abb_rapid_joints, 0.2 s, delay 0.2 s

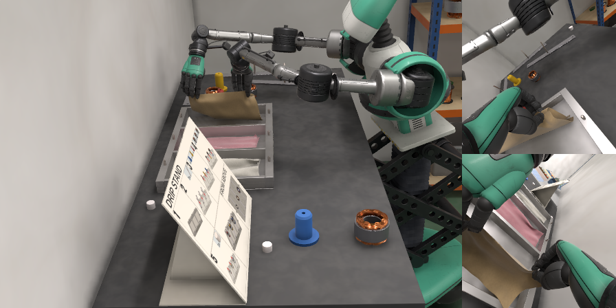R joints 105 35 -73 48 112 -78 -70, 702 -220 118, 19 2 -98, 20 98 6, 0, tips 15 40 124, 21 51 126, 3 49 125, -13 47 122, -28 48 109. L joints 113 -1 -88 61 120 -67 -43, 517 -188 108, 0 0 -100, 20 98 0, 0, tips 16 -49 121, 19 -62 126, 3 -56 125, -13 -52 122, -28 -54 109. Torso joints 143. Base. Camera 769 1659 845, -8 -88 -46, -99 13 -7
T_ROB_R: MoveAbsJ [105.4,35.3,-73.0,48.4,112.0,-77.9,-69.9], vmax, fine, tool0;
T_ROB_R: g_MoveTo 0.0;
T_ROB_R: Set_thumb [14.9,40.2,124.3];
T_ROB_R: Set_index [21.4,50.9,125.8];
T_ROB_R: Set_middle [3.1,49.1,125.3];
T_ROB_R: Set_ring [-12.7,46.7,121.8];
T_ROB_R: Set_little [-27.6,48.4,109.5];
T_ROB_L: MoveAbsJ [113.0,-0.9,-88.2,60.9,120.4,-66.6,-43.2], vmax, fine, tool0;
T_ROB_L: g_MoveTo 0.0;
T_ROB_L: Set_thumb [15.9,-48.6,121.0];
T_ROB_L: Set_index [19.1,-61.7,126.3];
T_ROB_L: Set_middle [3.2,-56.0,125.3];
T_ROB_L: Set_ring [-12.6,-52.2,121.9];
T_ROB_L: Set_little [-27.6,-53.9,109.2];
Set_torso [143.3];
Set_base [0.0,0.0,0.0];

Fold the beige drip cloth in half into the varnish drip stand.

T_ROB_R: MoveAbsJ [102.5,34.8,-71.9,49.9,112.4,-74.3,-69.8], vmax, fine, tool0;
T_ROB_R: Set_thumb [20.1,74.7,105.9];
T_ROB_R: Set_index [19.5,30.9,116.4];
T_ROB_R: Set_middle [4.8,39.6,119.9];
T_ROB_R: Set_little [-27.7,49.3,109.4];
T_ROB_L: MoveAbsJ [111.3,2.4,-88.5,64.1,119.3,-65.8,-43.8], vmax, fine, tool0;
T_ROB_L: Set_thumb [19.5,-72.0,107.8];
T_ROB_L: Set_index [19.5,-38.9,117.1];
T_ROB_L: Set_middle [4.3,-47.5,121.1];
T_ROB_L: Set_ring [-12.6,-52.9,121.9];
T_ROB_L: Set_little [-27.5,-53.8,109.1];
Set_base [0.2,0.1,0.0];
